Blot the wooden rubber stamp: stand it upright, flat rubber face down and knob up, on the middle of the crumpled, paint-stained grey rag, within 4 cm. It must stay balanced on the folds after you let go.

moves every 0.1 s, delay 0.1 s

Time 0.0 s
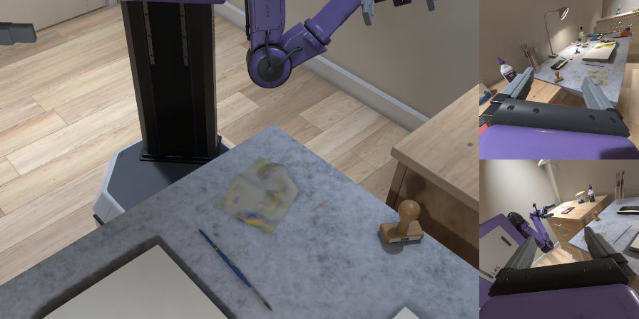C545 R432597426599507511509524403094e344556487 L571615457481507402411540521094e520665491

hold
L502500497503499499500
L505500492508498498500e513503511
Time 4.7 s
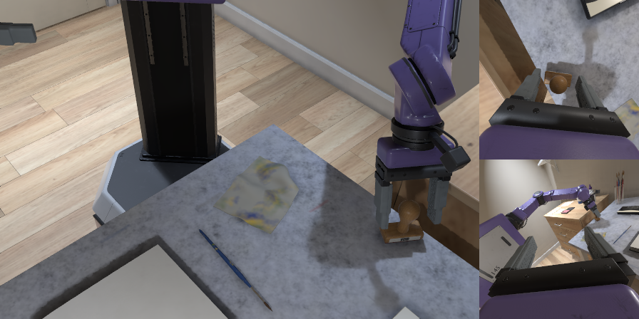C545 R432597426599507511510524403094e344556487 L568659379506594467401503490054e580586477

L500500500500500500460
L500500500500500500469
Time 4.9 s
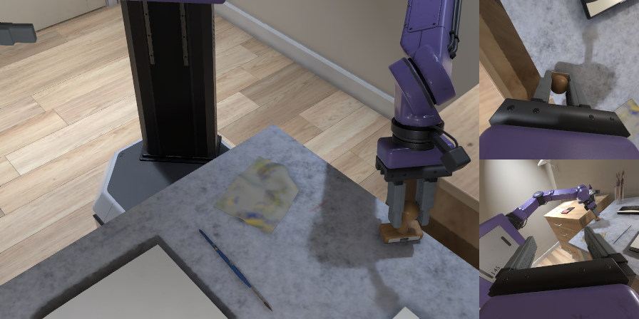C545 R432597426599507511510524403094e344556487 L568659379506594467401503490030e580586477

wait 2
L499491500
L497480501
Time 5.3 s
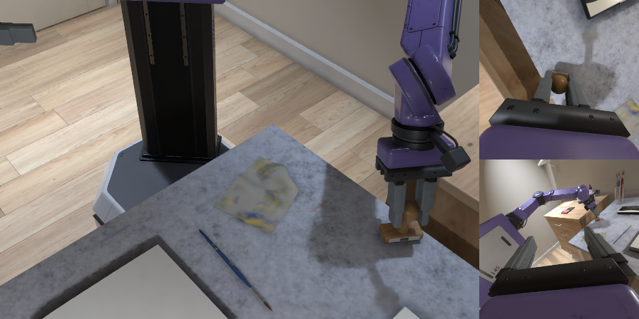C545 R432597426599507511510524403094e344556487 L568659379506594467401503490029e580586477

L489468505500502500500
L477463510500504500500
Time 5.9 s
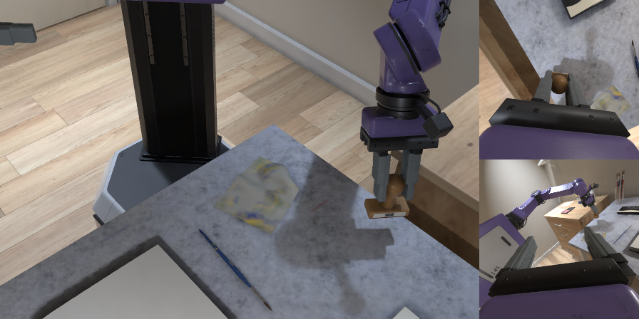C545 R432597426599507512510524403094e344556487 L558647383505594466400503494029e581583481

L433495528500507500500
L432499528500507500500
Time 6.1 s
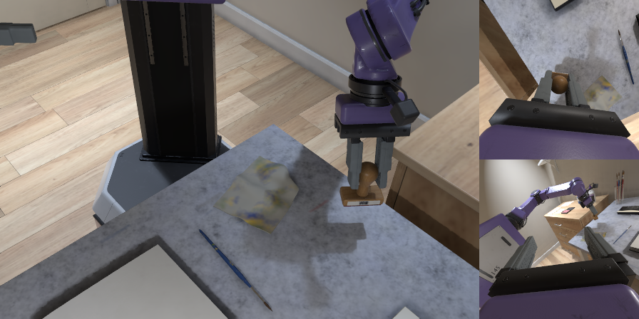C545 R432597426599507512510524403094e344556487 L546645388504594467400503499029e581581481

L433503528501508500500
L434508527501508501500e488489485
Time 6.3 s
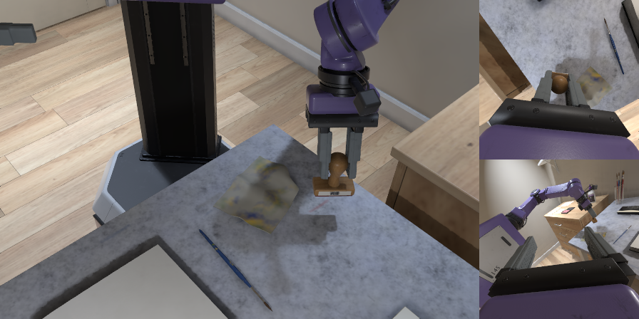C545 R432597426599507512510524403094e344556487 L535645392503594466400504502029e580580479

L443516524501507501500
L455523519500506501500
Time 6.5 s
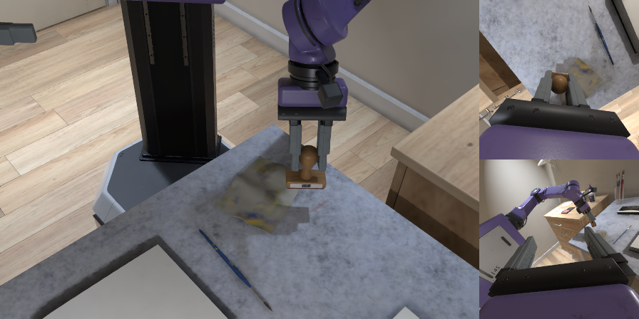C545 R432597426599507512510524403094e344556487 L527646395502594467400504506029e579579478

L472526513
L485525507
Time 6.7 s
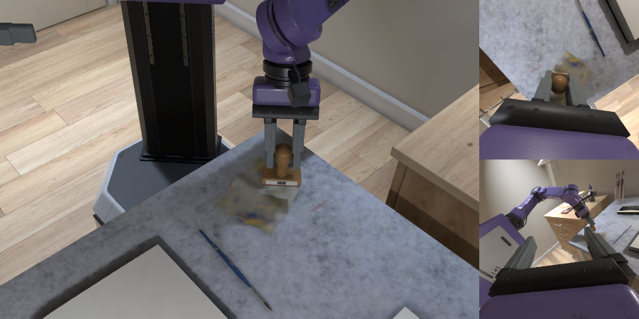C545 R432597426599507511510524403094e344556487 L519649398500594467400503509029e577578475

L494517503
hold
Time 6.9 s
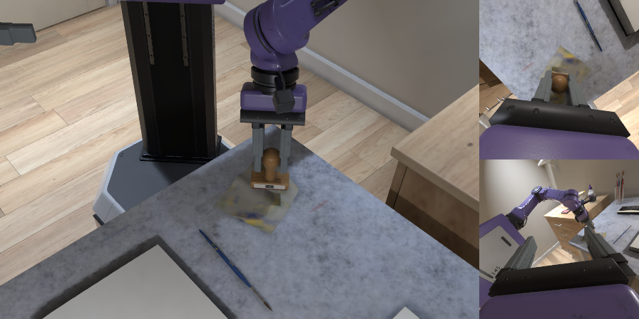C545 R432597426599507511510524403094e344556487 L516653400499594467401503511029e576579473

hold
hold
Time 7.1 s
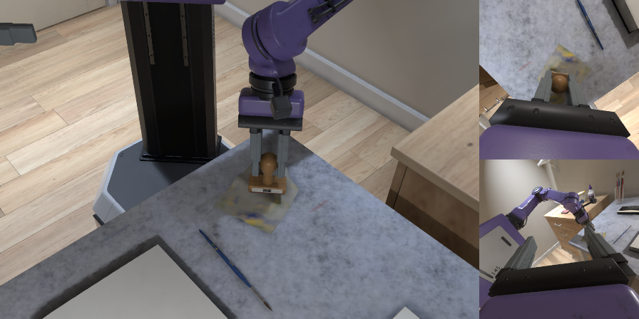C545 R432597426599507511510524403094e344556487 L515655400499594467401503511029e575580473

hold
L500501500
L500503500
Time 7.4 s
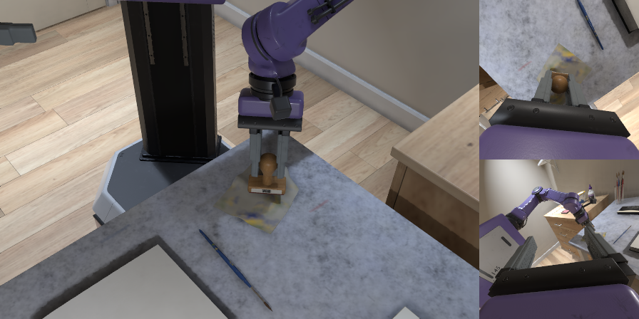C545 R432597426599507511510524403094e344556487 L515655400499594467401503511029e575580473

L500505500
L500507500
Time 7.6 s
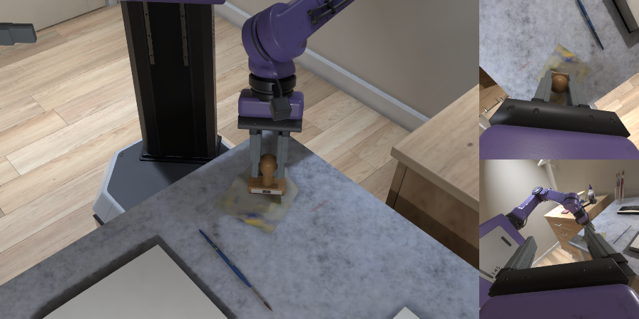C545 R432597426599507511509524403094e344556487 L515656400499594467401503511029e575580473

L500507500
L500507501
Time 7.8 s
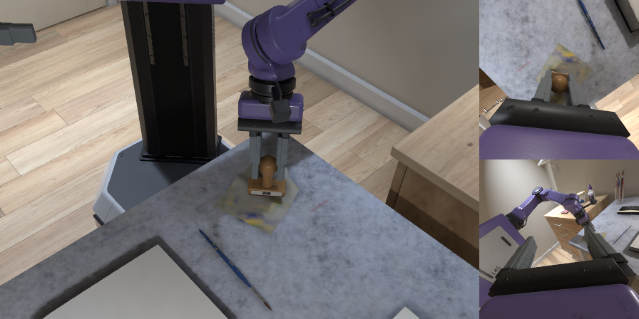C545 R432597426599507511509524403094e344556487 L515657400499594467401503511029e575580472

L500507500
L500507500
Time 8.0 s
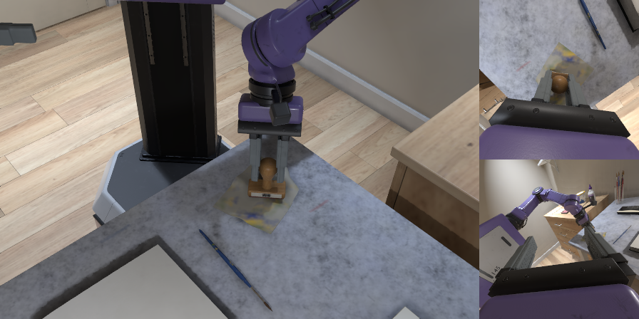C545 R432597426599507511509524403094e344556487 L515658400499594467401503511029e575581472

L500506500
hold
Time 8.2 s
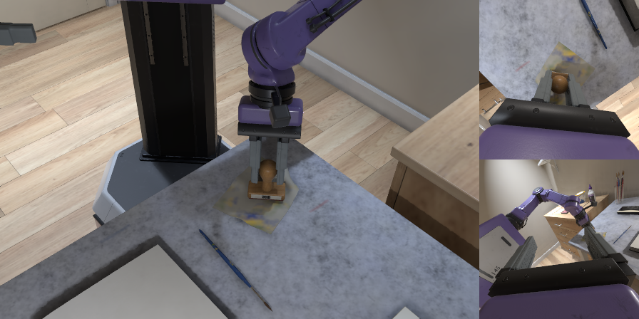C545 R432597426599507511509524403094e344556487 L515659400499594467401503511029e575581472

L500500500
hold
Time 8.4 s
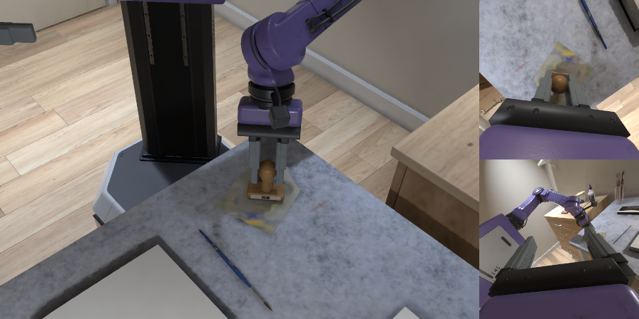C545 R432597426599507511510524403094e344556487 L515659400499594466401503511029e575581472

L501500500
hold
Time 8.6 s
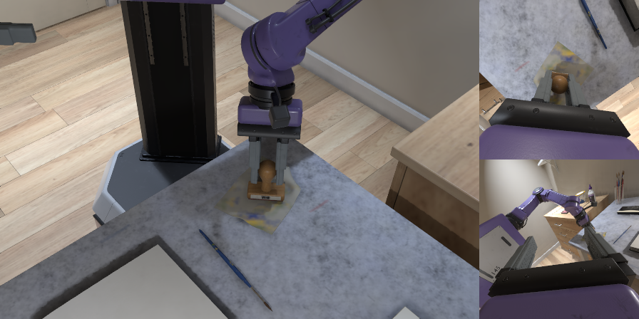C545 R432597426599507511509524403094e344556487 L515659400499594467401503511029e575581472

hold
hold
L500500500500500500523
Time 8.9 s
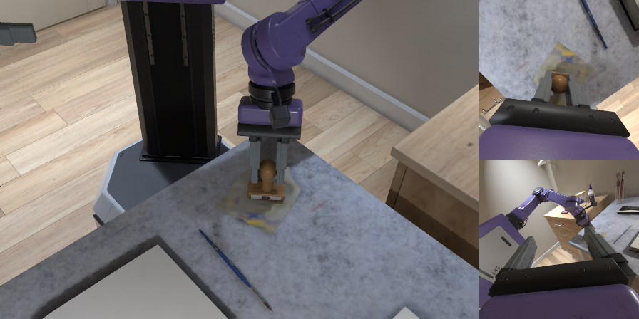C545 R432597426599507511510524403094e344556487 L515659400499594467401503511029e575581472

hold
hold
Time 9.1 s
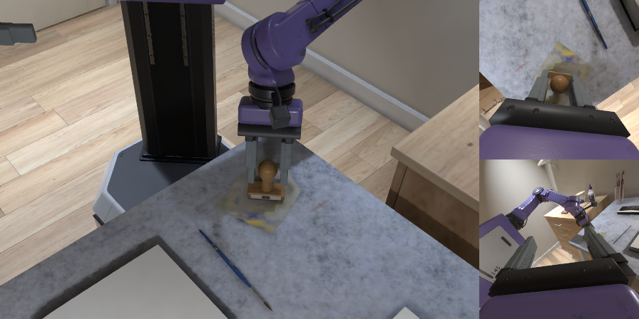C545 R432597426599507511510524403094e344556487 L515659400499594467401503511052e575581472

L500500500500500499500
L500499501500500499533
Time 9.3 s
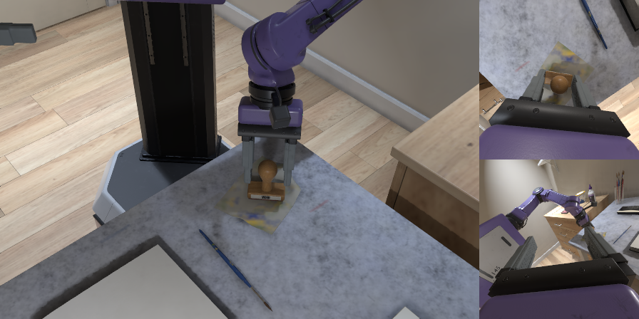C545 R432597426599507511510524403094e344556487 L515659400499594467401503511052e575581472

L500494501
L500487501500500500512
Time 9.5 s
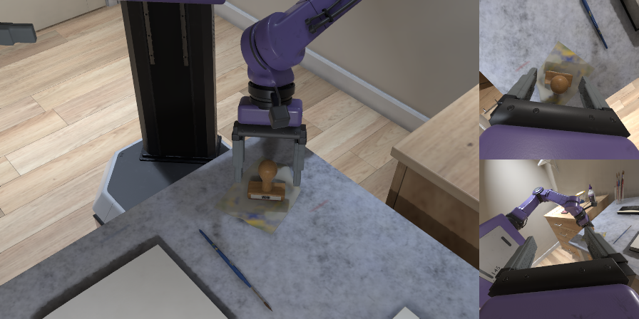C545 R432597426599507511510524403094e344556487 L515659400500594467401504511085e575581472

L500473502
L500459503
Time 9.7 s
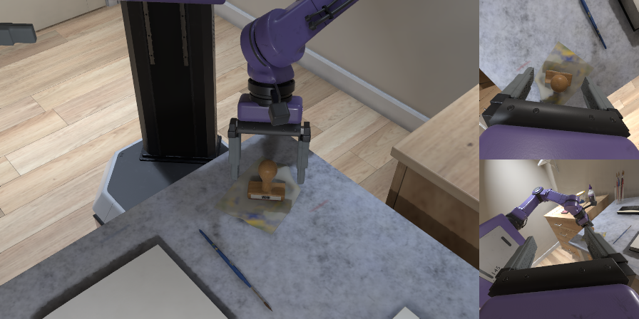C545 R432597426599507511510524403094e344556487 L515657400500594467401504511094e575580472

L499447504
L499440504
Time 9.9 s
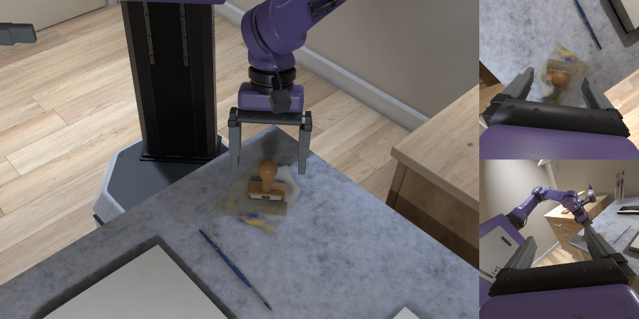C545 R432597426599507511510524403094e344556487 L515651401499594466401503511094e576579474

L499444504
L500454503
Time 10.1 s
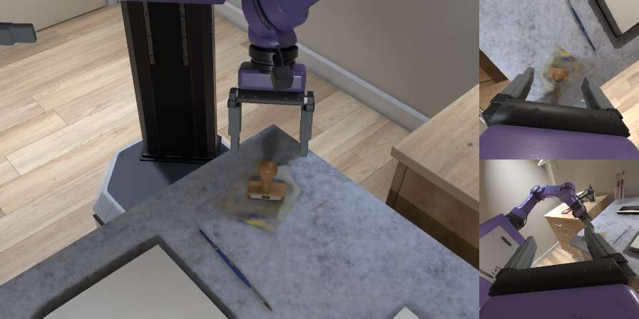C545 R432597426599507512510524403094e344556487 L515639401499594466401503511094e577575476

L500470503
hold
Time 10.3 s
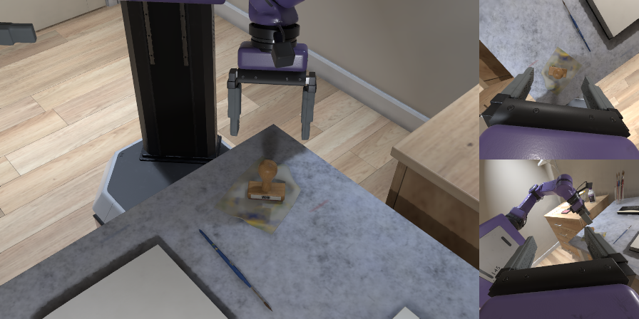C545 R432597426599507511510524403094e344556487 L515633402499594466401503511094e577574477

hold
hold
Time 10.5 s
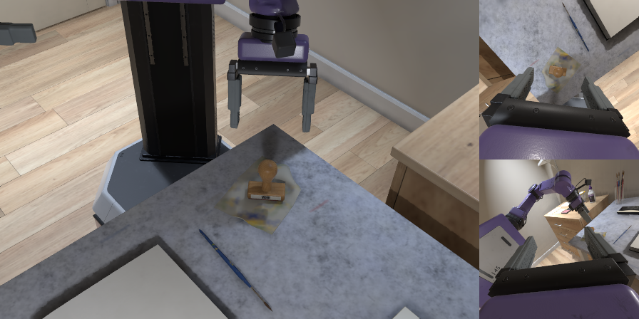C545 R432597426599507511510524403094e344556487 L515632402499594467401503511094e577573478

hold
hold
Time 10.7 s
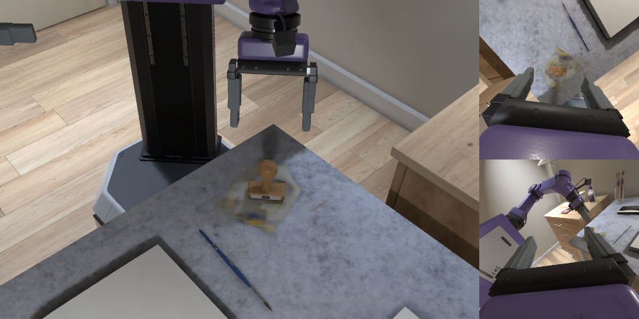C545 R432597426599507511510524403094e344556487 L515632402499594467401503511094e577573478

hold
hold
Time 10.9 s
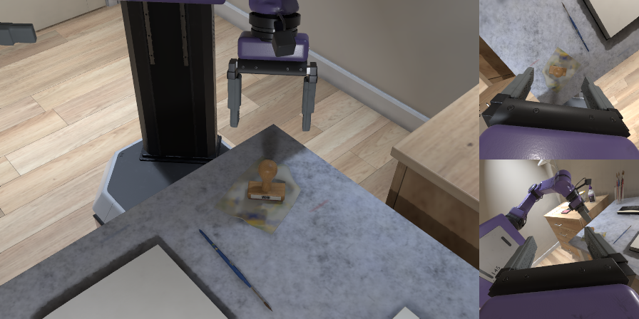C545 R432597426599507511510524403094e344556487 L515632402499594467401503511094e577573478

hold
hold
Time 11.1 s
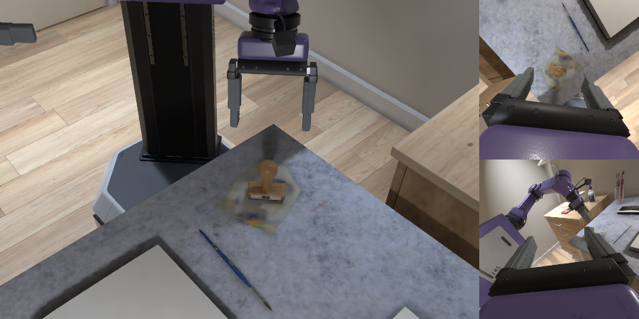C545 R432597426599507511510524403094e344556487 L515632402499594467401503511094e577573478

hold
hold
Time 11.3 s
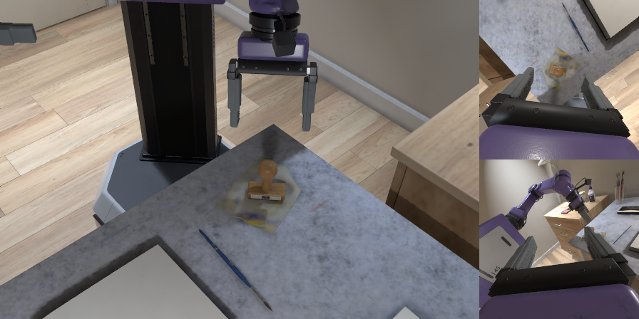C545 R432597426599507511510524403094e344556487 L515632402499594467401503511094e577573478

done
